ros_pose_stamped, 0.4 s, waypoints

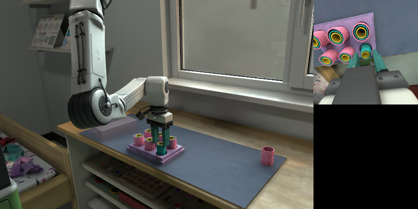R 520 -87 85, 0 0 -100, 1 -100 0, 43. Base. Camera -179 -735 549, 69 65 -31, 67 -74 -5
pose: {position: {x: 0.5202, y: -0.0866, z: 0.0850}, orientation: {x: -1.000, y: -0.003, z: -0.001, w: 0.001}}
gripper: {position: 0.0431}
base: {forward: 0.0000, left: 0.0000, turn_left: 0.000}

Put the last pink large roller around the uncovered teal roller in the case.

pose: {position: {x: 0.5593, y: -0.1499, z: 0.1134}, orientation: {x: -1.000, y: -0.003, z: 0.000, w: 0.001}}
gripper: {position: 0.0581}
